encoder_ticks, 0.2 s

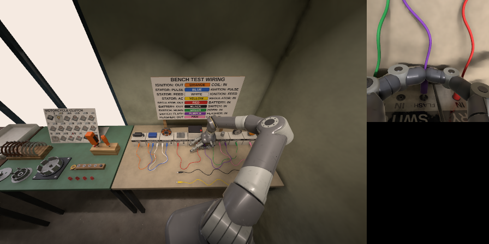R joints 58 70 53 94 -77 61 -81, 599 -176 32, -1 12 -99, 15 98 12, 0, tips 0 -15 158, 30 113 166, 0 5 161, -30 114 165. Torso joints 832. Base. Camera 21 137 907, 71 -17 -68, -23 -97 0
2707,2846,2652,3117,1176,2741,1132,0,0,-15,158,30,113,166,0,5,161,-30,114,165,832,0,0,2048

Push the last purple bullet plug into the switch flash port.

2685,2813,2636,3149,1131,2701,1193,0,0,-11,156,30,115,164,0,-1,158,-30,116,164,832,0,0,2048
